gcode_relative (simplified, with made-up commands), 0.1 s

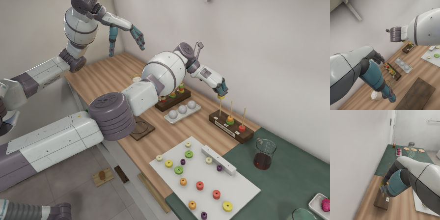R 1047 50 187, 46 12 -88, 24 -97 0, 0, tips 22 44 152, 25 73 153, 9 54 92. L 689 274 398, 0 0 -100, -100 0 0, 119, tips 22 14 152, 30 -130 154, 6 -130 154. Base. Camera 584 -700 756, 19 78 -60, 94 -32 -11

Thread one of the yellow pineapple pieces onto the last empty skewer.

T1 G91 G1 X-0.1 Y0.7 Z-3.8 A0.0 B0.0 C0.0 S2.3
T1 M100 (thumb) -0.5 1.6 -0.5
